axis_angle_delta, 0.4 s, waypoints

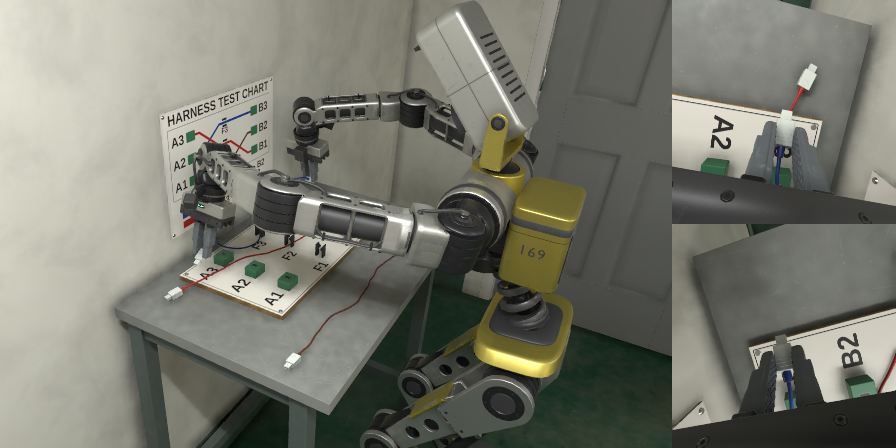R 591 -224 97, 2 -23 -97, -100 4 -3, 17. L 580 254 97, 5 23 -97, 100 -2 4, 17. Base. Camera -136 1038 746, 39 -78 -48, -88 -48 6

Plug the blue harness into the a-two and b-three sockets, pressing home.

right position: 0.5 3.4 -0.6; rotation: 1.00 0.05 0.07 26.2; gripper: 0.0
left position: -3.6 -4.1 -0.6; rotation: -1.00 0.08 0.01 25.9; gripper: 0.0
base: 0.0 0.0 0.0
